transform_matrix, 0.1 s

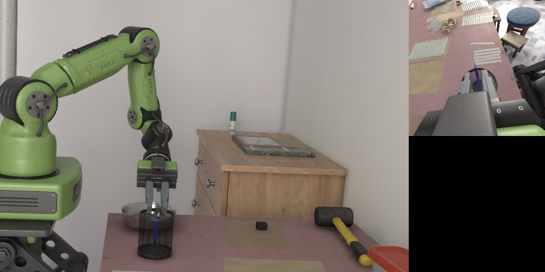R 320 -24 116, 0 -81 -58, -100 -1 1, 24. Camera 247 -1250 493, 14 98 -17, 99 -13 7
matrix: 0.009 -1.000 0.003 0.320 -0.580 -0.008 -0.815 -0.024 0.815 0.006 -0.580 0.116; gripper: 0.024

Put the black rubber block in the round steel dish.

matrix: 0.064 -0.997 0.038 0.324 -0.594 -0.069 -0.801 -0.011 0.802 0.029 -0.597 0.147; gripper: 0.052
